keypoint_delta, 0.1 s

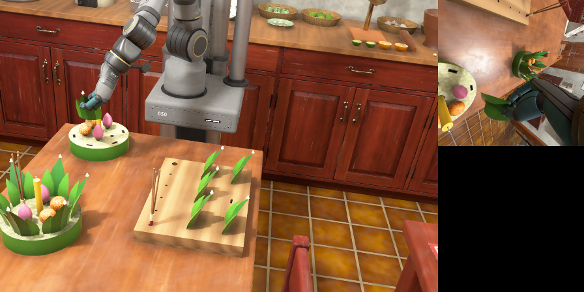R -277 508 1053, -68 68 29, -2 37 -93, 1, tips 13 33 105, 18 47 105, 3 47 105. Camera 678, 5 49 87, 100 -9 0

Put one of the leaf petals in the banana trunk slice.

R494539496506502505504499514t500502499i500498500m500499500
